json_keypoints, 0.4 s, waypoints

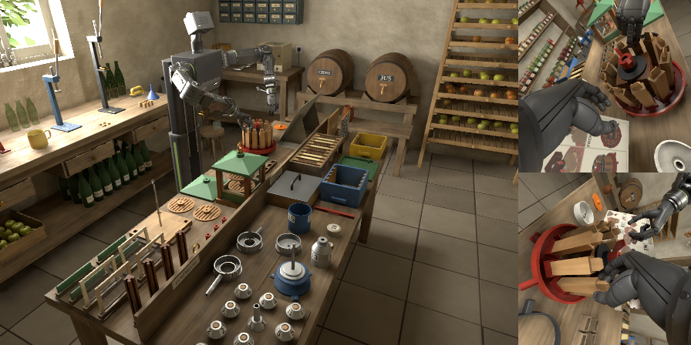R 403 -67 164, 46 -11 -88, 25 97 1, 21, tips 13 23 105, 20 57 105, 6 57 105, -9 35 48, -18 34 44. L 443 150 197, -1 2 -100, -57 82 2, 26, tips 13 -20 104, 20 -58 105, 5 -58 105, -8 -34 56, -18 -33 50. Base. Camera 1334 -1715 907, -41 78 -47, 89 46 -2
{"right": {"points": [348.0, -53.8, 269.3, 398.1, -87.0, 163.5, 408.3, -47.1, 163.8], "thumb": [12.6, 22.9, 104.7], "index": [20.4, 56.7, 105.4], "middle": [5.8, 56.7, 105.0], "ring": [-8.6, 34.8, 48.4], "little": [-18.2, 34.1, 43.8]}, "left": {"points": [444.3, 148.1, 317.3, 429.9, 169.1, 197.8, 456.0, 131.8, 196.8], "thumb": [13.1, -19.9, 104.5], "index": [20.1, -58.0, 105.2], "middle": [5.4, -58.1, 105.2], "ring": [-8.3, -33.7, 55.6], "little": [-18.1, -33.0, 49.8]}, "base": [0.0, 0.0, 0.000]}

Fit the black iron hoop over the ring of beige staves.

{"right": {"points": [416.8, -56.1, 313.7, 447.8, -94.9, 202.3, 467.5, -55.7, 202.7], "thumb": [12.7, 20.9, 104.7], "index": [20.4, 57.3, 105.4], "middle": [5.8, 57.2, 105.0], "ring": [-8.6, 33.6, 54.0], "little": [-18.1, 32.5, 47.4]}, "left": {"points": [477.5, 80.5, 334.8, 456.9, 87.8, 214.8, 498.2, 74.1, 214.8], "thumb": [12.6, -22.0, 104.5], "index": [20.2, -57.2, 105.1], "middle": [5.4, -57.3, 105.1], "ring": [-8.3, -33.7, 55.2], "little": [-17.6, -33.0, 50.1]}, "base": [-0.1, -0.1, 0.000]}
